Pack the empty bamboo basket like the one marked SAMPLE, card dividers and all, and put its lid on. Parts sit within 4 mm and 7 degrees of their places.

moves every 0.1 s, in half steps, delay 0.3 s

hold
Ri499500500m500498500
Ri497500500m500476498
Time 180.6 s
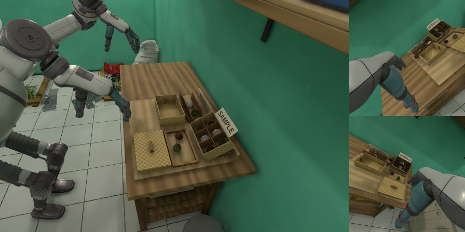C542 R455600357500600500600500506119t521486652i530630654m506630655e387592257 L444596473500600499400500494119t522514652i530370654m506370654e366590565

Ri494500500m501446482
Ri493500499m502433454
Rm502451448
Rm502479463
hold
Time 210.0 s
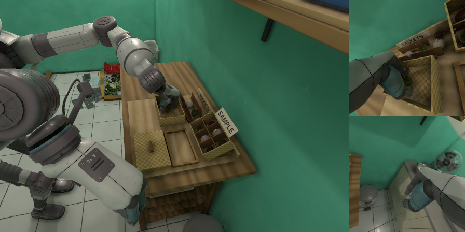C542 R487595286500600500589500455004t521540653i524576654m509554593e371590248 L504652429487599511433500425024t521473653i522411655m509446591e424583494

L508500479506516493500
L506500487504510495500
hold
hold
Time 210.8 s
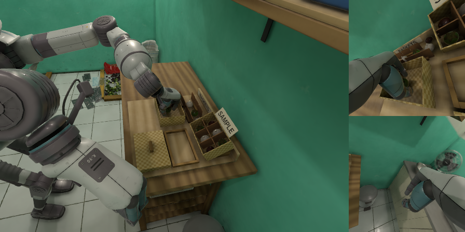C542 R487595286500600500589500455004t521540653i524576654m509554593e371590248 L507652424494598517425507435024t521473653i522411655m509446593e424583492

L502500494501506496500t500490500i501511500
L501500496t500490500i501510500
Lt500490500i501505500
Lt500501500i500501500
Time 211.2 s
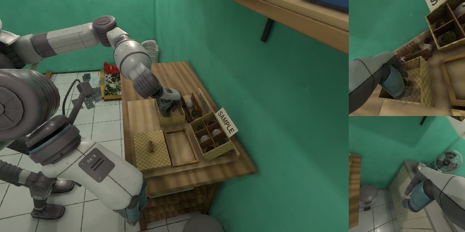C542 R487595286500600500589500455004t521540653i524576654m509554593e371590248 L507652423497598518422509438014t521467653i523419655m509446593e424583492

Lt501498499i501505499m500500498
Lt500500501i500501500m499500500
Lt500497500i500501500
Lt500497501m500500501
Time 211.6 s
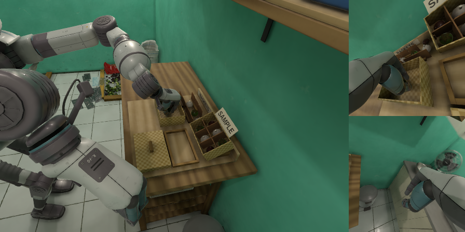C542 R487595286500600500589500455004t521540653i524576654m509554593e371590248 L507652423497598518422509439004t521460653i524426655m509446593e424583492

Lt500497499i500503499m500500499
Lt500499500i500500501m501500500
Lt500499500
Li500499500m500500501
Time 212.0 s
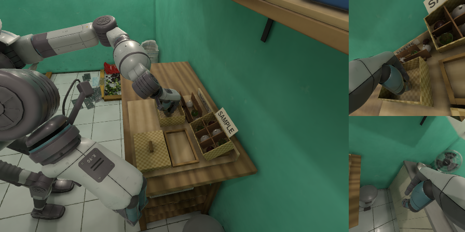C542 R487595286500600500589500455004t521540653i524576654m509554593e371590248 L507652423497598518422509439000t522457653i524428655m508446593e424583492

hold
L496500505501496502500
L492500512501492502500i500499500e498492499
L489502518501490502500
L488500522503488505500
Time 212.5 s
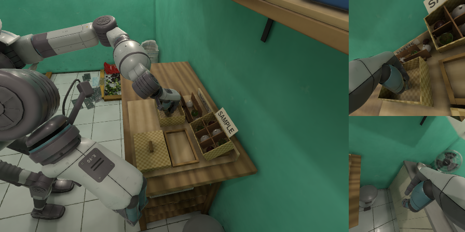C542 R487595286500600500589500455004t521540653i524576654m509554593e371590248 L507652423496598519422509438000t522456653i524429655m508446593e424583492

L487502523503486505500
L487502523503486505500
Re500500500 L485502523503486505500e498492499
L485502523503486505500e497480495
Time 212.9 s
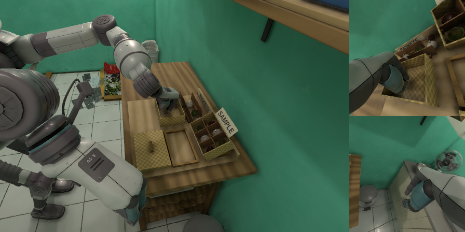C542 R487595286500600500589500455004t521540653i524576654m509554593e371590248 L504652428492598519428508431000t522456653i524428655m508446593e424582493

L488500520503488505500e498480493
L492498514503490503500e497486497
L495500509501494502500e499492498
Le498494499
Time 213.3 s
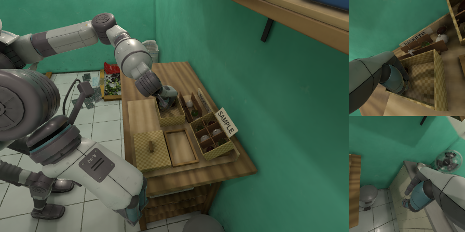C542 R487595286500600500589500455004t521540653i524576654m509554593e371590248 L501653432487597520435507425000t522456653i524428655m508446593e423579493

hold
hold
hold
hold
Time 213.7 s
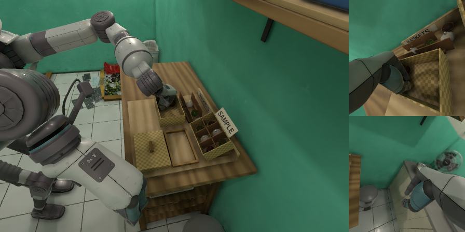C542 R487595286500600500589500455004t521540653i524576654m509554593e371590248 L500653434485597520437506423000t522456653i524428655m508446593e423578492

hold
L499500502
L499500504
L498500506
L498500508
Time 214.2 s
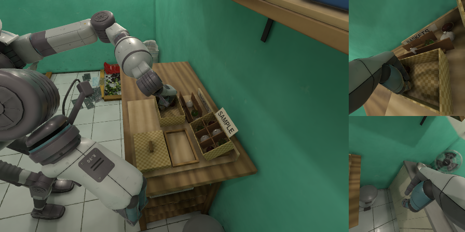C542 R487595286500600500589500455004t521540653i524576654m509554593e371590248 L500653434485597520437507423000t522456653i524428655m508446593e423578492

L498500508
hold
L499500502
hold
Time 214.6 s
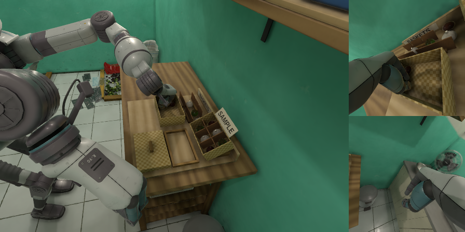C542 R487595286500600500589500455004t521540653i524576654m509554593e371590248 L500653435485597520437507423000t522456653i524428655m508446593e422578494

L502496499
L504488495
L501472496
L498458499
L492450506
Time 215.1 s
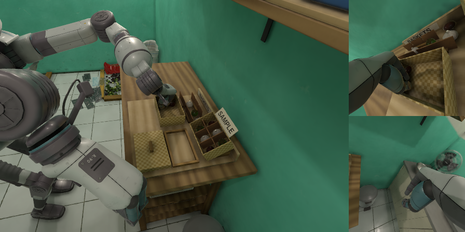C542 R487595286500600500589500455004t521540653i524576654m509554593e371590248 L500652435485597520437507423000t522456653i524428655m508446593e422578493

L489450511e485470517
L488458513e486470515
L489470509
L495486505
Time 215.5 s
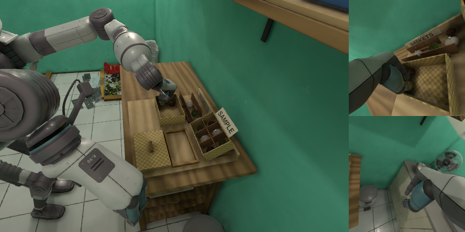C542 R487595286500600500589500455004t521540653i524576654m509554593e371590248 L499643435486597520437507423000t522456653i524428655m508446593e420573495

hold
hold
hold
hold
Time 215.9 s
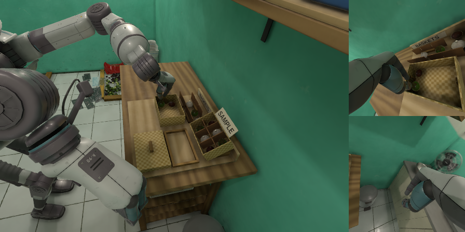C542 R487595286500600500589500455004t521540653i524576654m509554593e371590248 L497638437486597520437507423000t522456653i524428655m508446593e419570497

hold
hold
L502498499500508500500t499504500i499496500
L504498495500516500500t500508500i499493500
L506496493498530499500t500510500i499490500
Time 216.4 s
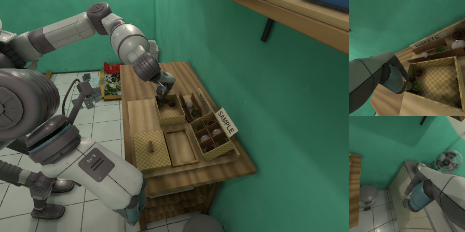C542 R487595286500600500589500455004t521540653i524576654m509554593e371590248 L497638437485597520437507423000t522456653i524428655m508446593e419570497

L508496492498542499500t500511500i499489500
L511494491498554501500t500511500i499489500e479492544
L514494487498562501500t500512500i498489500e476492549
L514492485496566501500t500512500i498489500e474498555
